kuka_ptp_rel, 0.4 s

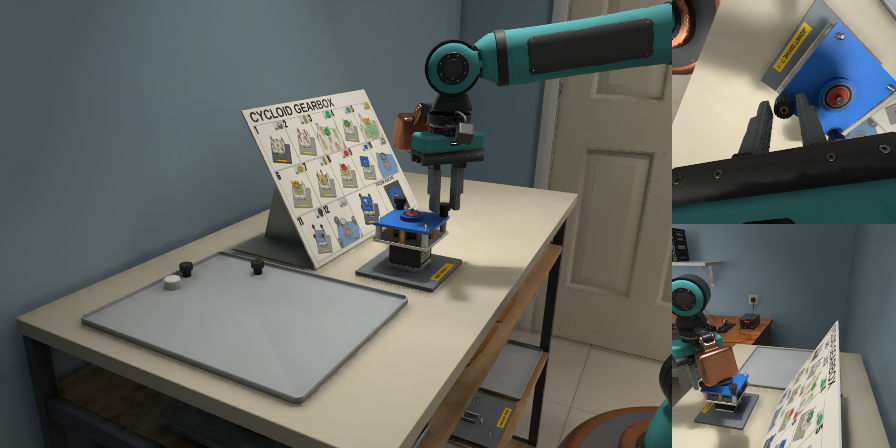R joints -32 -11 110 0 81 62, 470 257 117, -1 0 -100, 50 86 0, 28. Base. Camera -6 1088 399, 62 -72 -32, -76 -65 0

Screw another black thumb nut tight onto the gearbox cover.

PTP_REL {A1 -1.30, A2 1.87, A3 -4.57, A4 -0.07, A5 2.46, A6 -16.28}
